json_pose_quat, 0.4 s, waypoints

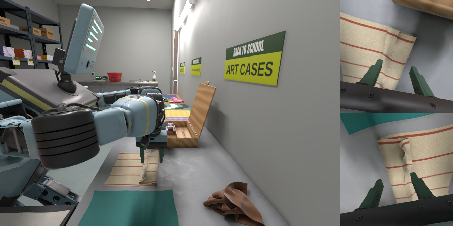R 501 -126 61, -1 16 -99, -100 0 1, 60. L 501 -11 60, -2 -15 -99, 100 1 -2, 60. Base. Camera 524 -751 398, 7 97 -23, 100 -6 2
{"right": {"position": [0.501, -0.126, 0.061], "rotation": [0.053, -0.704, 0.706, 0.062], "gripper": 0.060}, "left": {"position": [0.501, -0.011, 0.060], "rotation": [0.046, 0.702, 0.708, -0.061], "gripper": 0.060}, "base": [0.000, 0.000, 0.000]}

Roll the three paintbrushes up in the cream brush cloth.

{"right": {"position": [0.502, -0.123, 0.028], "rotation": [0.031, -0.707, 0.704, 0.060]}, "left": {"position": [0.503, -0.017, 0.027], "rotation": [0.025, 0.702, 0.710, -0.059]}}
